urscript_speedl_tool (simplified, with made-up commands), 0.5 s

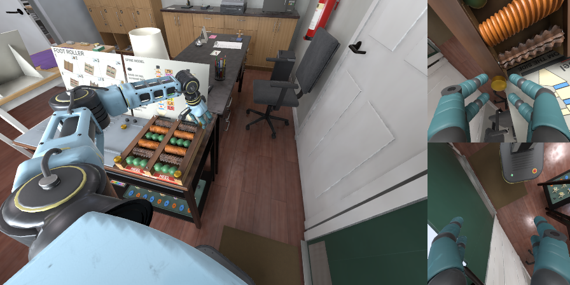R 396 286 -22, 0 100 0, -74 0 67, 112, tips 19 -66 131, 19 66 131, -19 66 131, -19 -66 131. L -53 472 545, 18 96 20, -72 -1 70, 33, tips 19 25 131, 19 -25 131, -19 -24 131, -19 25 131. Base. Head 33 49. Camera 549, 0 75 66, 100 0 0

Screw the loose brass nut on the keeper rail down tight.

right: speedl(in_tool([-0.001, 0.000, 0.000, 0.00, 0.00, 0.00]), a=5)
right: rq_move(0)
right: set_thumb([0.000, 0.000, 0.000])
right: set_index([0.000, 0.000, 0.000])
right: set_middle([0.000, 0.000, 0.000])
right: set_ring([0.000, 0.000, 0.000])
left: speedl(in_tool([-0.009, 0.021, 0.002, -0.47, 0.00, -1.62]), a=5)
left: rq_move(180)
left: set_thumb([0.000, 0.000, 0.000])
left: set_index([0.000, 0.000, 0.000])
left: set_middle([0.000, 0.000, 0.000])
left: set_ring([0.000, 0.000, 0.000])
set_base([0.000, 0.000, 0.000])
set_head([0.00, 0.00])
